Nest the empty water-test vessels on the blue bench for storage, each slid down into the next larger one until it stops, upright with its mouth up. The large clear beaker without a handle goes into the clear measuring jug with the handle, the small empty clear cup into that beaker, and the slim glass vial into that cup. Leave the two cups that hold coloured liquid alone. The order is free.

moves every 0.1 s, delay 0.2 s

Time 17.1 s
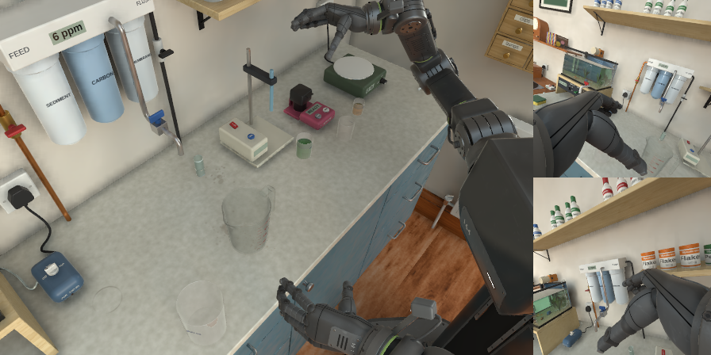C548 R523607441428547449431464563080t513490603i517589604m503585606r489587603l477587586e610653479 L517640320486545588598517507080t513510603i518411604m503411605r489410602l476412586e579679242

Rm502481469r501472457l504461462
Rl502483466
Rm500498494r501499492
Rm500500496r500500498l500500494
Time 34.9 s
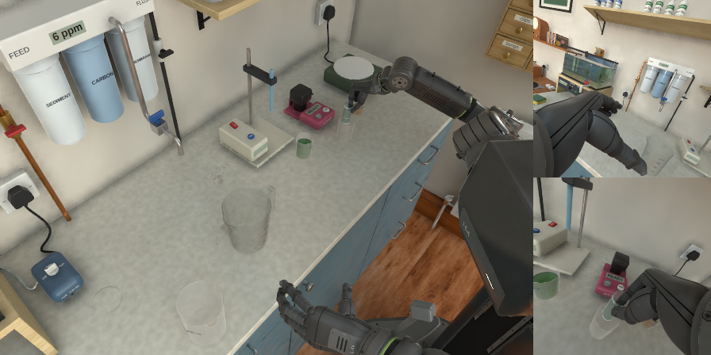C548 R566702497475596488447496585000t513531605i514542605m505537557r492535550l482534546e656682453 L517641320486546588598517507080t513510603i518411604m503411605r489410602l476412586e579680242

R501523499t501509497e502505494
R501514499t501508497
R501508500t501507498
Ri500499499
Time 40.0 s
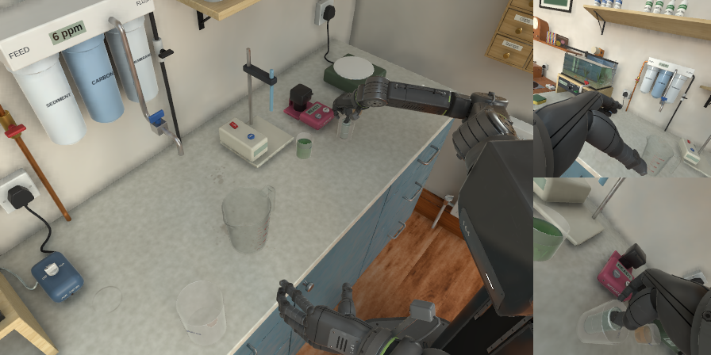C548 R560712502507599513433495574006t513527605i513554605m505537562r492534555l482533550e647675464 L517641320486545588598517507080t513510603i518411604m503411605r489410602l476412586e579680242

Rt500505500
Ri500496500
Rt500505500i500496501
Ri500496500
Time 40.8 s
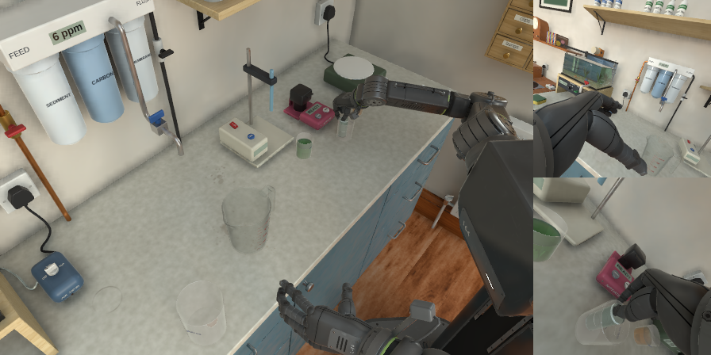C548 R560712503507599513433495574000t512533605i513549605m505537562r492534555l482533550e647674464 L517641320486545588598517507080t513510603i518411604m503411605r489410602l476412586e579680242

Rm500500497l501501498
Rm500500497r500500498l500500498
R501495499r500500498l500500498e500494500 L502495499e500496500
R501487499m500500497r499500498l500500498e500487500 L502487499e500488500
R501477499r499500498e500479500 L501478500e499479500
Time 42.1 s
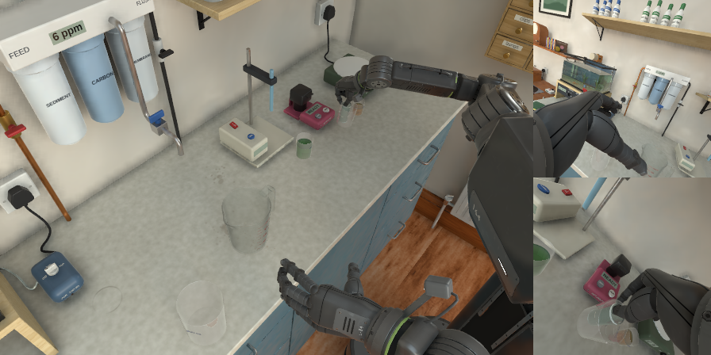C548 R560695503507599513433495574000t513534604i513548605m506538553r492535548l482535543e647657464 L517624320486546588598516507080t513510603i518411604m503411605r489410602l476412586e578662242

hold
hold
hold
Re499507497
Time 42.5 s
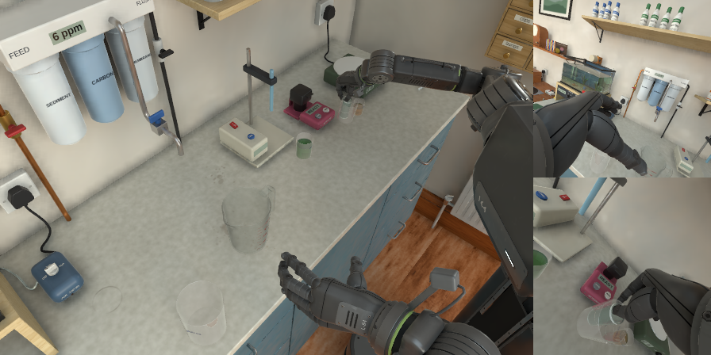C548 R560693502507599513433495574000t513534604i513548605m506538553r492536547l482535543e647654464 L517621320486546588598517507080t513510603i518411604m503411605r489410602l476412586e579660242

Re497518492
Re494529487
Re490534484
R500498498500499500500e490529485
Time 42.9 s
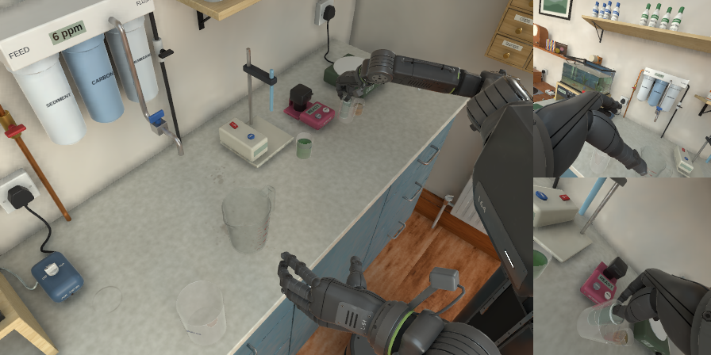C548 R560693503507599513433495574000t513534604i513548605m506538553r492536547l482535543e646659462 L517621320486546588598517507080t513510603i518411604m503411605r489410602l476412586e579660242

R498498494500496500500e495514492
R494496488501492500500e501496502
R488493478501486501500e503486508
R482490471501481501500
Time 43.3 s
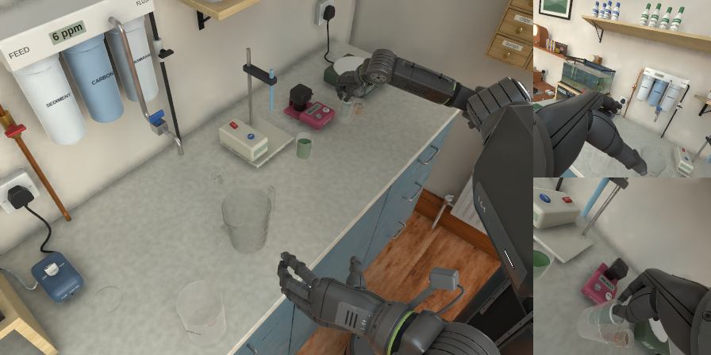C548 R559692501506599513430495571000t513534604i513548605m506538553r492536547l482535543e644666458 L517621320486546588598517507080t513510603i518411604m503411605r489410602l476412586e579660242

R479489466501478502500
R478488464501478502500
R478488463501478503500
R478487463501478504500
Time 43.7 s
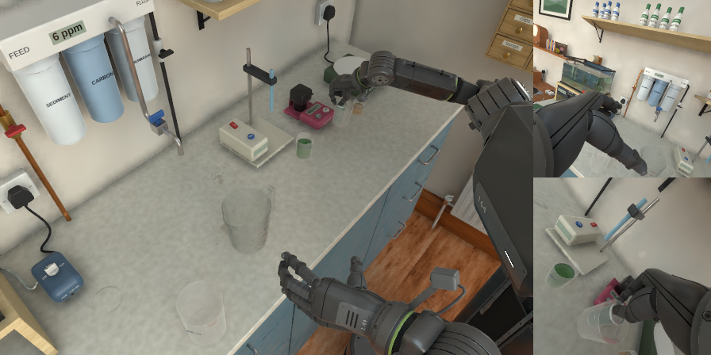C548 R551689490501599516415493552000t513534604i513548605m506538553r492536547l482535543e644662461 L517621320486546588598517507080t513510603i518411604m503411605r489410602l476412586e579660242

R478487462501477505500
R478486461501478506500e492500504
R478486460501478506500e490501504
R477485459501478507500e488499506
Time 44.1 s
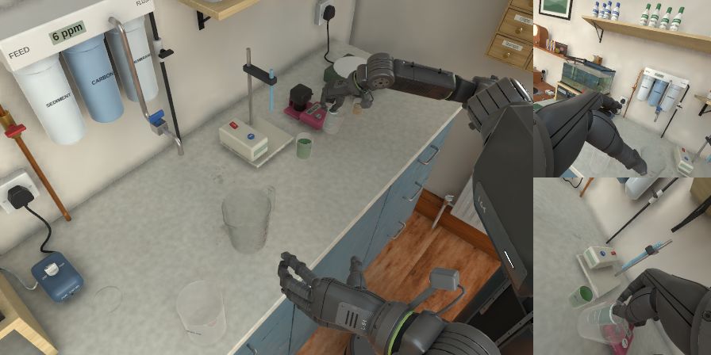C548 R543685477492598517405487527000t513534604i513548605m506538553r492536547l482535543e642661463 L517621320486545588598517507080t513510603i518411604m503411605r489410602l476412586e579660242

R476485458501478507500
R475485457500478508500t501508498
R474485455499479508500
R473484453499479508500
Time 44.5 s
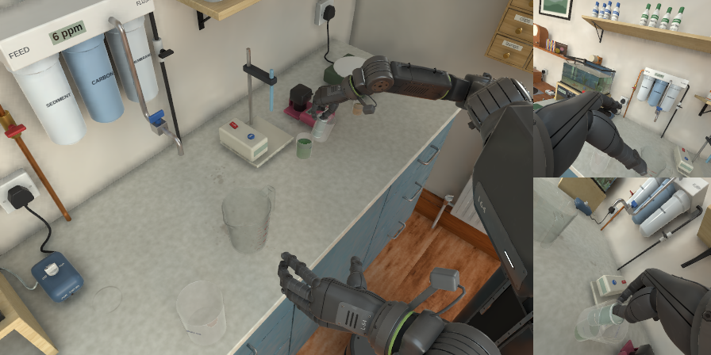C548 R533680462480597515402479501000t513534604i513548605m506538553r492536547l482535543e637660466 L517621320486546588598517507080t513510603i518411604m503411605r489410602l476412586e579660242

R472483450499479508500t502508497
R471483448498479508500
R470483446498480507500
R469484446498482505500t501508497e452467519
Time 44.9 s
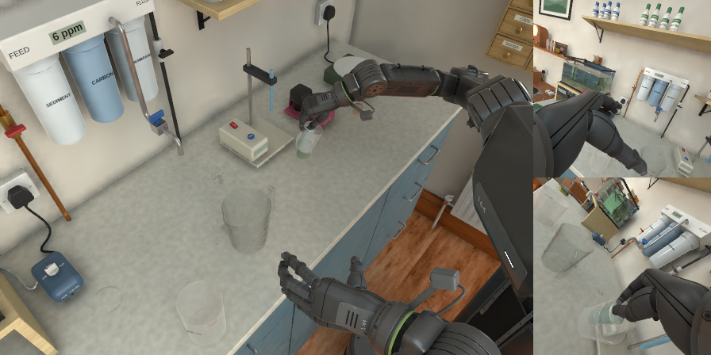C548 R523674445468594507408470476000t513534605i513548605m506538553r492536547l482535543e627656470 L517621320486546588598517507080t513510603i518411604m503411605r489410602l476412586e579660242

R469484445498484504500
R471486447498485503500
R478489460499490501500e453445510
R485492474499494500500e468482500
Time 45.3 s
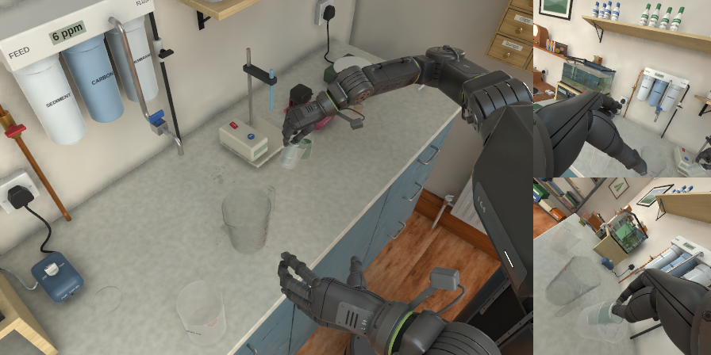C548 R511669425462593498416465458000t513534604i513548605m506538553r492536547l482535543e608642477 L517621320486546588598517507080t513510603i518411604m503411605r489410602l476412586e579660242

R488493481500496500500
R489494479500496500500t500508497
R485494472500495499500
R478493460501494498500
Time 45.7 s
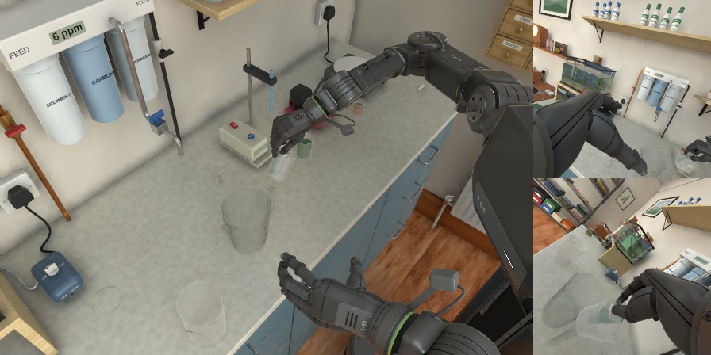C548 R505667416463593496419466452000t513534604i513548605m506538553r492536547l482535543e598642476 L518621320486546588598517507080t513510603i518411604m503411605r489410602l476412586e579660242

R472492450502493496500 L500500499
R469492443503494495500
R469493441504495495500
R470495441504497494500e438507449
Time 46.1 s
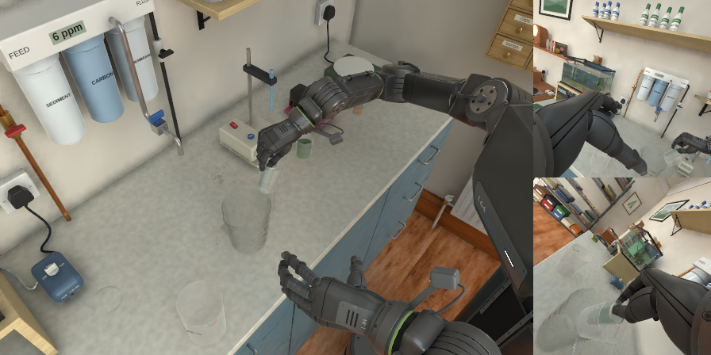C548 R496665401468595495421470446000t513534604i513548605m506538553r492536547l482535543e579656464 L517621320486546588598516507080t513510603i518411604m503411605r489410602l476412586e579660242

R471497441505498494500e442490453
R471500442505500493500e446476457
R470503443505501494500e452472455
R470507444505503494500e458472453
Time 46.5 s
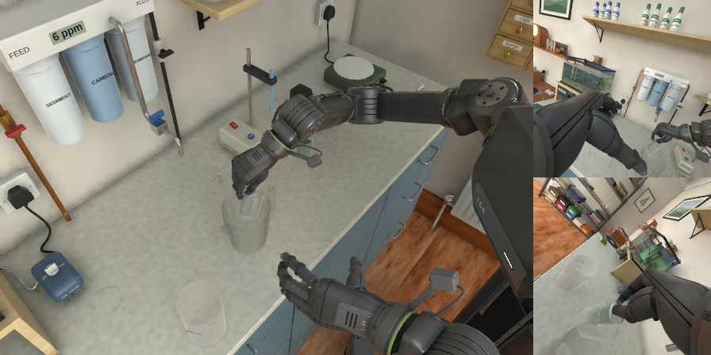C548 R485664379476597500421481442000t513534604i513548605m506538553r492536547l482535543e558655447 L517621320486545588598517507080t513510603i518411604m503411605r489410602l476412586e579660242

R470510444504505495500e463478445
R471513445503506495500
R471517446502507496500
R472521447502508497500
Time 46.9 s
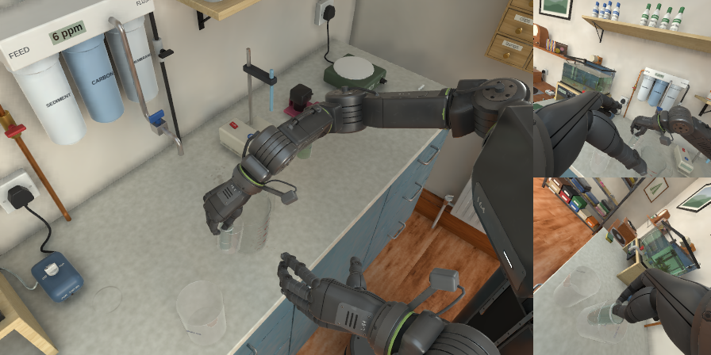C548 R474668359484599507418491444000t513534604i513548605m506538553r492536547l482535543e543646428 L517621320486545588598517507080t513510603i518411604m503411605r489410602l476412586e579660242

R476522453501509498500
R482518464500508499500
R489513478
R495507491499503501500
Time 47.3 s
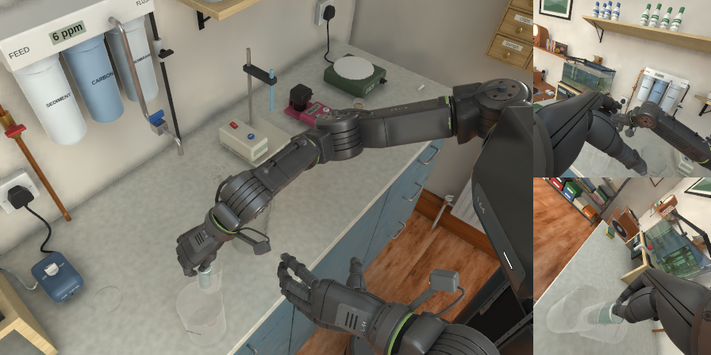C548 R464675341490599511412496452000t513534604i513548605m506538553r492536547l482535543e538644405 L517621319486545588598516507080t513510603i518411604m503411605r489410602l476412586e579660242

hold
R500501502
hold
hold
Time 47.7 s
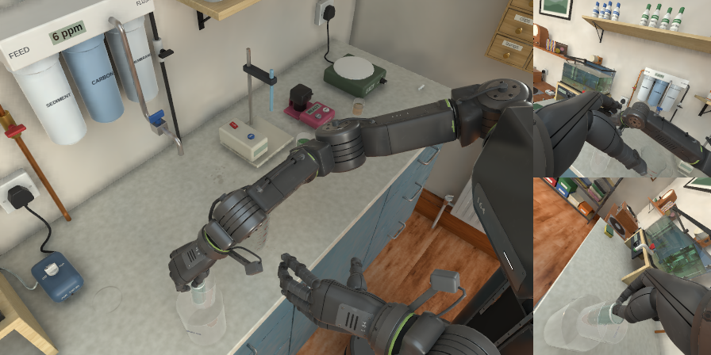C548 R463677339489599510411495454000t513534604i513548605m506538553r492536547l482535543e538644402 L517621320486545588598517507080t513510603i518411604m503411605r489410602l476412586e579660242

hold
R500501501
R498506500
R498521500
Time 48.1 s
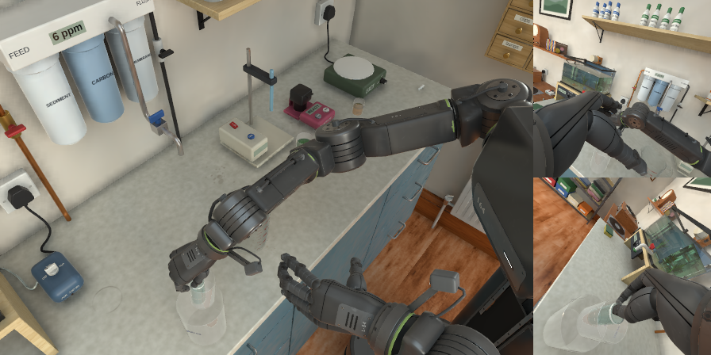C548 R463677339489599510411495454000t513534604i513548605m506538553r492536547l482535543e538645401 L517621319486545588598517507080t513510603i518411604m503411605r489410602l476412586e579660242

R500538500
R501552501
R502555501
R502551502
